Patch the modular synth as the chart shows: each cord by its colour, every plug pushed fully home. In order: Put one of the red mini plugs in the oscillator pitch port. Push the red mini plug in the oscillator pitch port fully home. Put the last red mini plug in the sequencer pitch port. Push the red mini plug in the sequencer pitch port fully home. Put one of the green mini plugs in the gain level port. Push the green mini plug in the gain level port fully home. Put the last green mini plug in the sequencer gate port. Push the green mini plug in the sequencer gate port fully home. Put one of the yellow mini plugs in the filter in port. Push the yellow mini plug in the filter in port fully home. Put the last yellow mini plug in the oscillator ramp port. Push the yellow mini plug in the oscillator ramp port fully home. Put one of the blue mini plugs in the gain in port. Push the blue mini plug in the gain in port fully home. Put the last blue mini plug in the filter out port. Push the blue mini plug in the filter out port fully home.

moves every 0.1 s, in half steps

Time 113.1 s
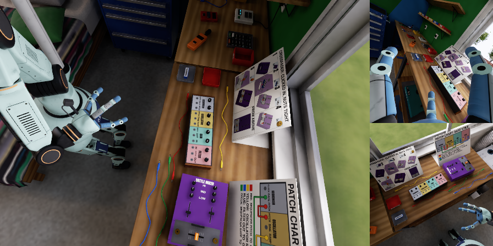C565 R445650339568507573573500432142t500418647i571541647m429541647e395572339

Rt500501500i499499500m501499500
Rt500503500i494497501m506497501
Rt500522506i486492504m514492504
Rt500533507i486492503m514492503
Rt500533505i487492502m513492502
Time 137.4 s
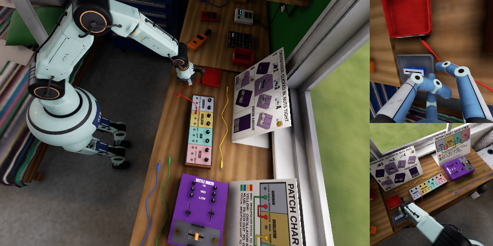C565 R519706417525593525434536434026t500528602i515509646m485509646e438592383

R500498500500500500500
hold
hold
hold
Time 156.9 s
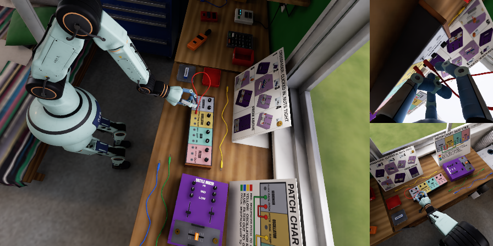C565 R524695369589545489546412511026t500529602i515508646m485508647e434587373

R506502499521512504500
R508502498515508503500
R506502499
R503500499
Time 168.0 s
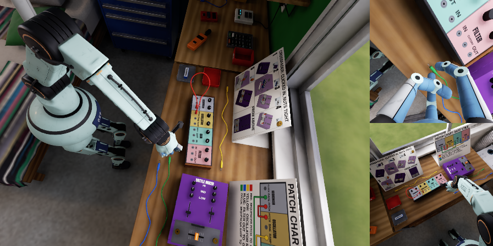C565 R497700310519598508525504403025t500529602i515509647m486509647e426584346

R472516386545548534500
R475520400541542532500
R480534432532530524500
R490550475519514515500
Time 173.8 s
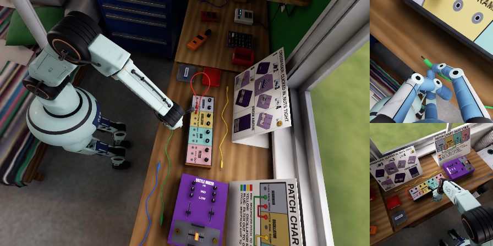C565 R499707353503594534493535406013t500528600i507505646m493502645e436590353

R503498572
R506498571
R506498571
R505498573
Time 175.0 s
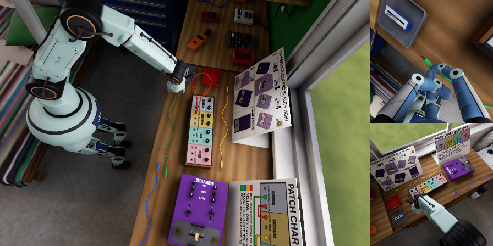C565 R502706401503594534493534406013t500528600i507505646m493502645e436589374

R504498570
R504500563
R504500553
R502500530
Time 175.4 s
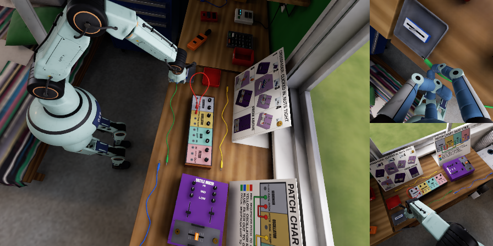C565 R503706414503594534492534406013t500528600i507505646m493502645e437590380

hold
hold
hold
hold
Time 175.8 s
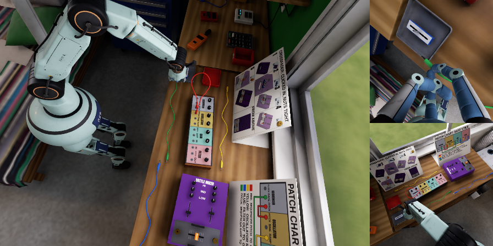C565 R503706416503594535493535407013t500528600i507505646m493502645e437590380

hold
hold
hold
hold
hold
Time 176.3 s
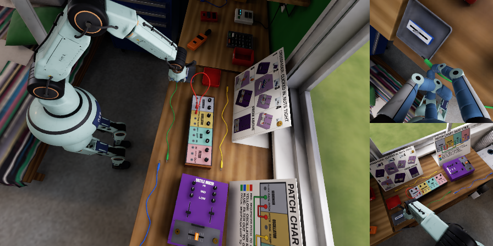C565 R503706416503594535493535407013t500528600i507505646m493502645e437590380

R503490485493484478500
R506478468485470457500
R506474461479464448500
R506476461475464450500
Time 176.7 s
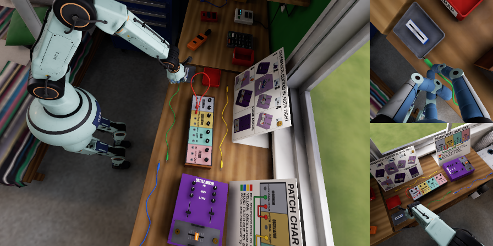C565 R505703412518594529513527405013t500528600i507505646m493502645e430584379

R508476462473464454500
R508478462469464456500
R507478464466464456500
R507478464465464458500
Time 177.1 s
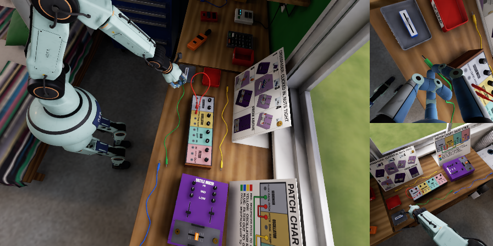C565 R507697403544588518544497410013t500528600i507505646m493502645e421578378

R509480461460466459500
R510482456455466459500
R510484452451468461500
R511484454449472464500
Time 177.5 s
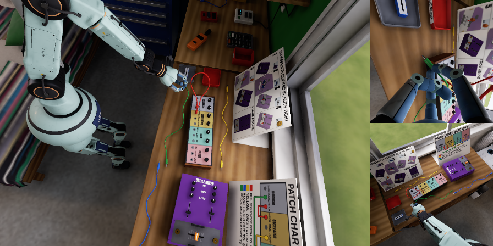C565 R510692394566575507558455432013t500528600i507506646m493502645e418576377

R512486456445472467500
R514488457444474468500
R517492459443478470500
R525496462444480473500t500499499
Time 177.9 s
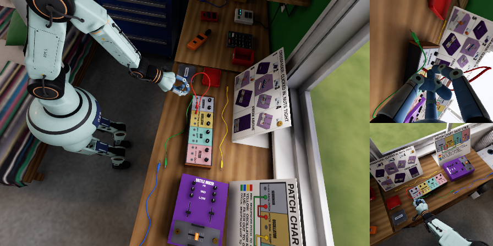C565 R514689383583556496553420471011t500528600i506506646m495502644e421578377

R534504470454486479500
R540510476465490484500t500499499
R538514486482494491500t500500498
R532514492t500500499
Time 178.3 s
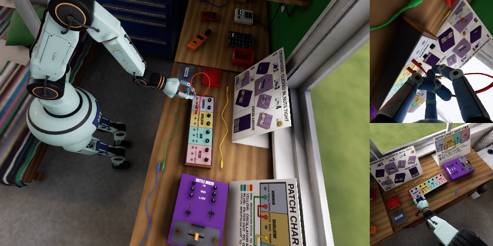C565 R521689377590542489542410503011t500527599i506506646m495502644e430584377

R518508498
Rt500500501
hold
Rt500501502
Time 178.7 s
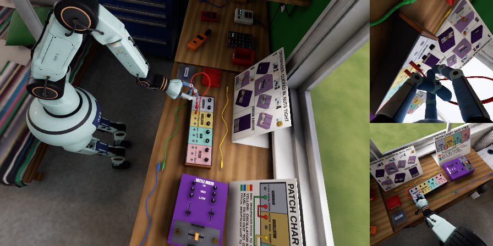C565 R525691376591541489542409504011t500527599i506506646m495502644e432586377

Rt500501501
Rt500500498
Rt500499499
Rt500499499
Rt500499499
Rt500500499
Rt500500501i505500500m496503500
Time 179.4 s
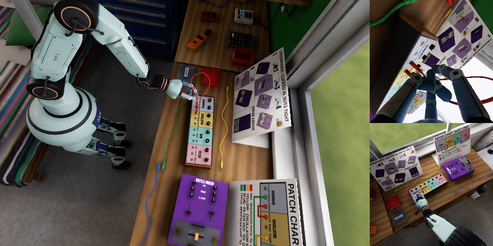C565 R525691376591541489542409504010t500527597i506506646m495502644e432586377

Rt500501501
Rt500501502m496503501
Rt500501502i505502501m494504502
Rt500500501i505503501m494504502
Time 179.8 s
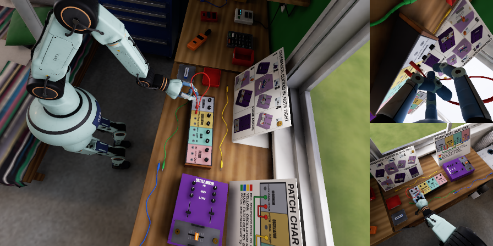C565 R525691376591541489542409504017t500528599i510506646m491505644e432586377

Rt500499499m495504502
Rt500499499m497502501
Rt500499499
Rt500500499
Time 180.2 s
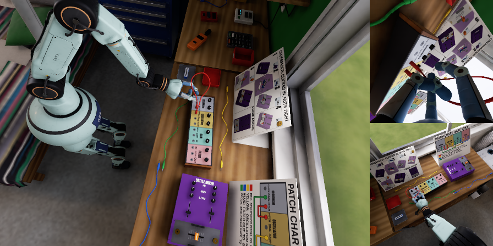C565 R525691376591541489542409504024t500527599i515508647m486508646e432586377

hold
hold
Rt500500501
R497500501
R479498503t500501502
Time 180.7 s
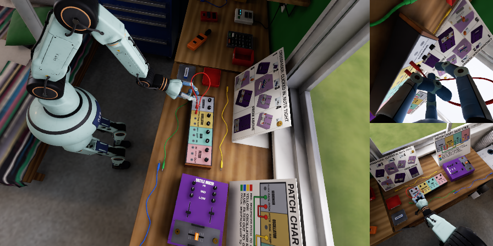C565 R525691376591541489542409504024t500527598i515508647m485509647e432586377

R456494505499500502500t500501502
R444490501491490511500t500501503
R439488494481480521500
R432490469472474532500
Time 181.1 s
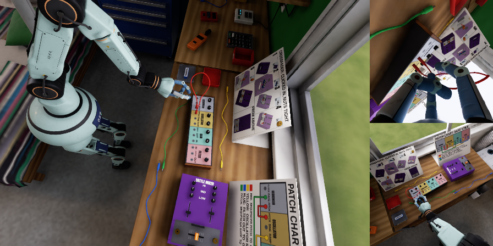C565 R515689377589546492546412510025t500528601i515508647m485509647e424579375

R428496446462470540500
R443504415455466547500
R463512389450464551500
R476518379449464552500
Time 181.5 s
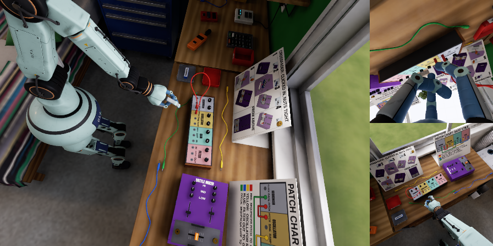C565 R500690360570571494564443552025t500528602i515509647m485509647e410572368

R483522381452462555500
R483522384455458557500
R480522384459458559500
R475524385462458561500
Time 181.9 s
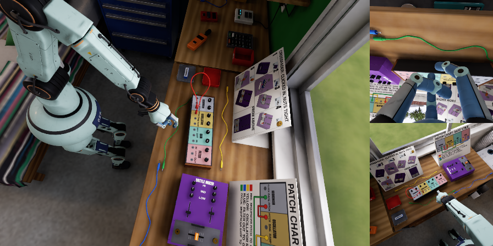C565 R495696336539591484555491583025t500528602i515509647m485509647e415574362

R474526394464458562500
R476532405469460566500
R480538417474464562500
R486546438483474541500
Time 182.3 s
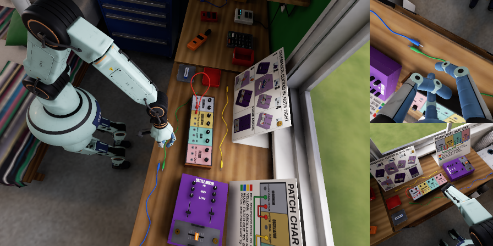C565 R489703315503595470522529593025t500528602i515509647m485509647e428583355

R490548457490488522500
R495530478496496509500
R500510493
hold
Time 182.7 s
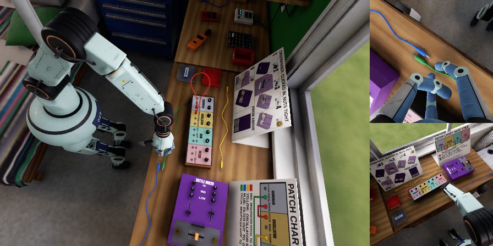C565 R487710309495594467514534593025t500528602i515509647m485509647e434588352

hold
hold
hold
hold
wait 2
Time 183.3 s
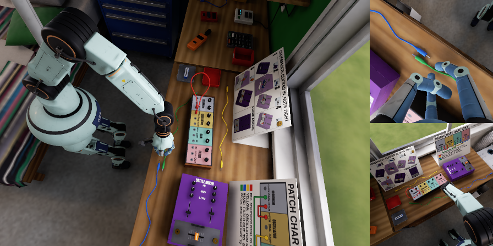C565 R487710309495594466514534593025t500528602i515509647m485509647e434588352

R505506482
R510510463
R509516461
R507518471498498499500
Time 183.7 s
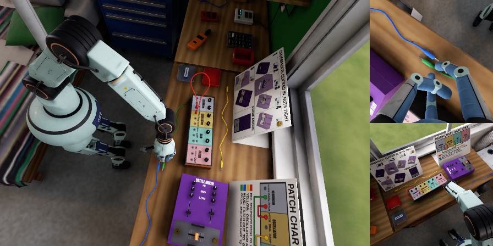C565 R489713302495594466514534593025t500528602i515509647m485509647e436591349

R502518482
R500516488
R499510494500500500500
hold
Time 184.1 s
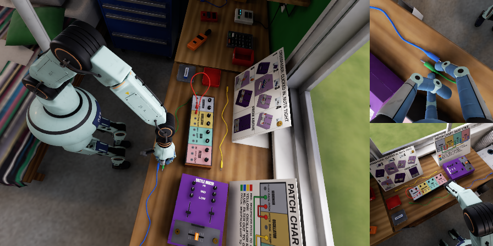C565 R489715300495594466513534593025t500528602i515509647m485509647e437593347

hold
R500500500
hold
hold
hold
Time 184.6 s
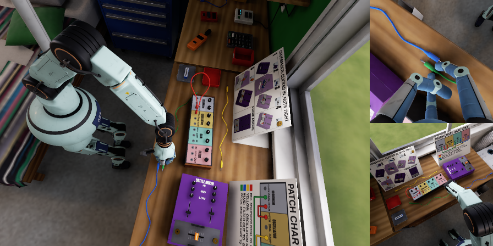C565 R489715300495594466513534593025t500528602i515509647m485509647e437593347

hold
Ri496498500m504498500
hold
Ri496497500m504498500
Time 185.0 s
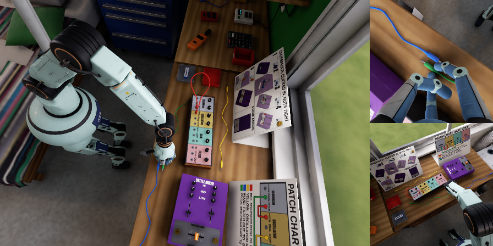C565 R489715300495594466513534593022t500528602i513507647m488507647e437593347

Ri495497499m505497499
Ri494497498m505497498
Ri493497497m506496498
Rt500500498i493497496m506497497
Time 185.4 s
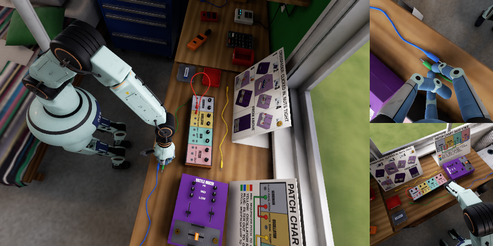C565 R489715300495594466513534593014t500528602i507504646m492504646e437593347

Ri493497496m506497497
Ri492497496m507498497
Rm508499497
Ri492499497m509500497
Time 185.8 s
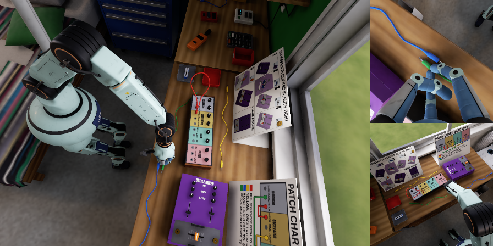C565 R489715300495594466513534593013t500528600i507503645m492502646e437593347

Rm511501496
Rt500499499i490500496m511501495
R500494500
R501486503
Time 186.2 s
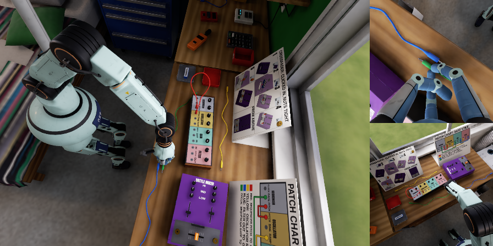C565 R489715300495594466513534593013t500527599i507504646m493504646e437593347

R501482506
R501482513
R503484521
R505486529
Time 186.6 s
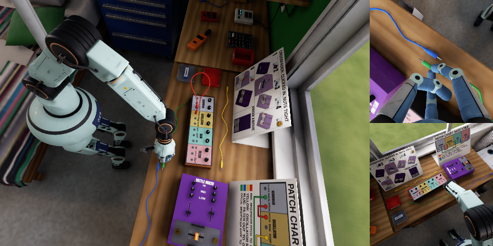C565 R490711303496594466513534593013t500527599i507504646m493504646e435591349

R504488534
R505488537
R505486539
R505486544
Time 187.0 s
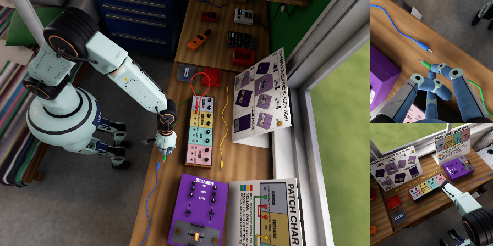C565 R491708311496594466513535593013t500527599i507504646m494504646e434589354

R505486547
R508486546
R503490528
hold
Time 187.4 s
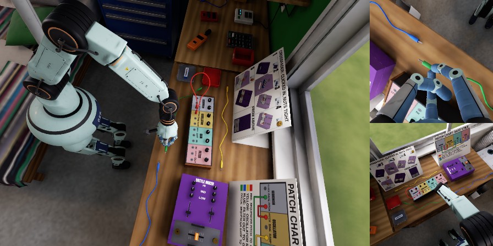C565 R492705320496594466513535593013t500527599i507504646m494505646e433587358

R500500500
hold
hold
hold
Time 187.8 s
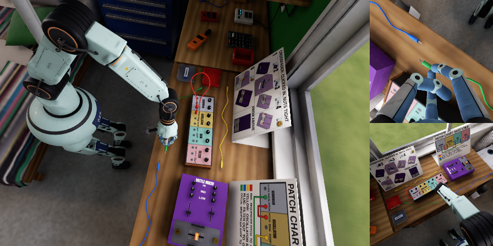C565 R492705320495594466513534593013t500527599i507504646m494505646e433587358

R508490510507518471500
R516478520516536443500
R513470523522544433500
R515472524526544435500
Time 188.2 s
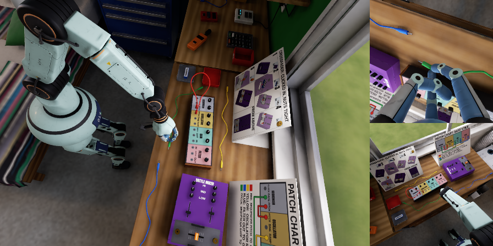C565 R495701324525593475547511588013t500527599i507504646m494505646e424580359

R520474525529544438500
R520476525532544437500
R518478524533542443500
R518480527535538447500
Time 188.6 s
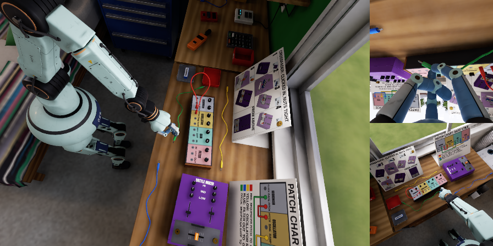C565 R500695329554582481567472569013t500527599i508504646m494505646e416575360

R519482529538534449500
R520482528542530451500
R523484527545530450500
R526488526545528453500
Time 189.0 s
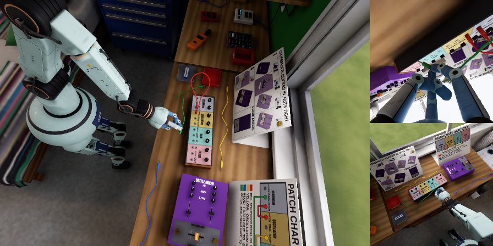C565 R506690335580559487560426531013t500527599i508504646m494505646e417576359

R530492524548526453500
R535498520547522454500
R539504514540516461500
R543510507529510471500
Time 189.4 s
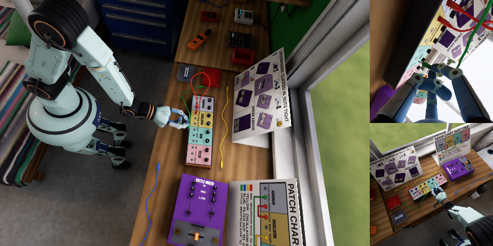C565 R514689339592536488536407496013t500527599i508504646m494505646e428583357

R540514500515506484500
R533514498
R517508499
R504504501
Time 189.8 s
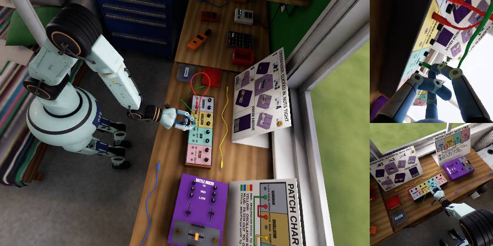C565 R520692339594533488532406492013t500527599i508504646m494505646e435588356

hold
R500500500
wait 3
R503502499512504503500
R504504501523508505500
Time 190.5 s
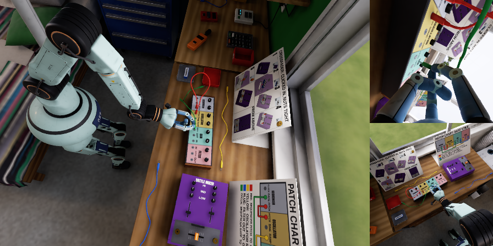C565 R520692339593535488533407486013t500527599i508504646m494505646e435588356

R504504501524510506500
R504506501520508506500
R502508501511504502500
R500508500
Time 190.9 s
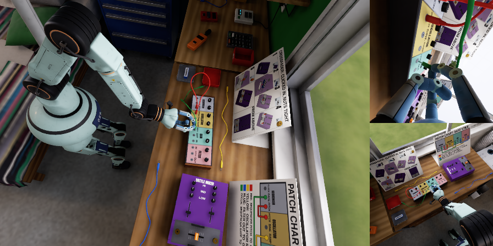C565 R521693339592539489535410473013t500527599i508504646m494505646e434588357

R500508500
R500506500
R500506500
R500508500
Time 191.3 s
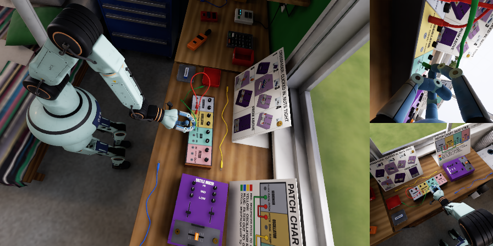C565 R521695339592538489534410473013t500527599i508504647m494506646e435589356

hold
hold
hold
hold
Rt500501501
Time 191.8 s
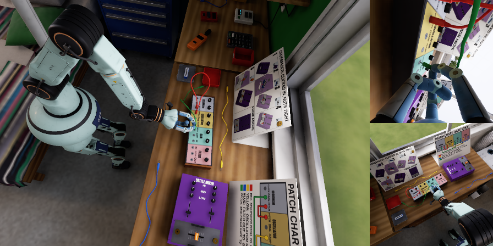C565 R521695339592538489534410473013t500527599i508504647m494506646e436589356

Ri491499496
Rt500500498
Rt500499499
Ri504502500m496502500
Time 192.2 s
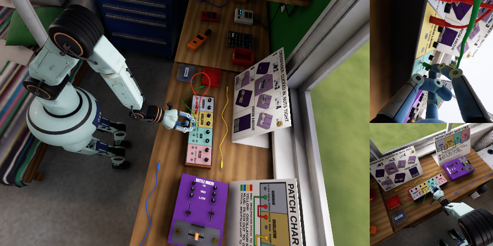C565 R521695339592538489534410473014t500527599i508505647m494507646e436589356

Rt500499499
Rt500500499
Ri504502500m496502500
Rt500500501i504502500m496502500
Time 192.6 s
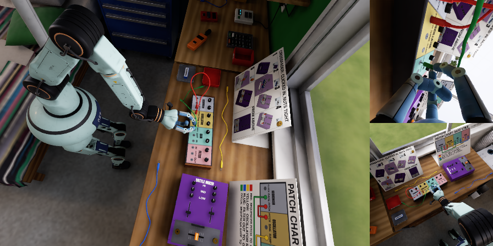C565 R521696339592539489535410473019t500527598i512507647m491508646e436589356

Rt500500501i503502500m495502500
Rt500501502m496500501
Rt500501501
Rt500500498
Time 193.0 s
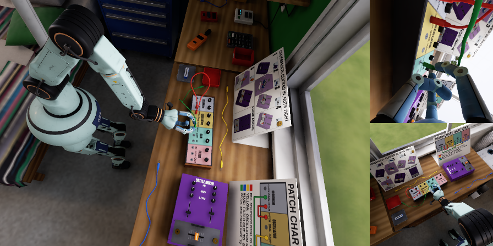C565 R521695339592539489535410473025t500528600i515508647m486509646e436589356

Rt500499499
Rt500499499
Rt500499499
hold
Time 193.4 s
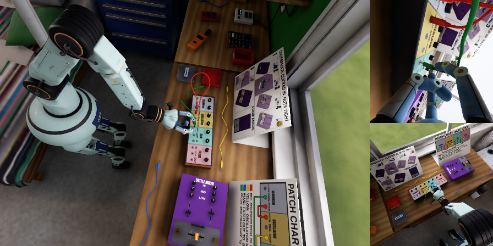C565 R521695339592539489535410473024t500527598i515508647m485509647e436589356

Rt500501500
Rt500501501
Rt500501504
R500500500494496506500t500501505
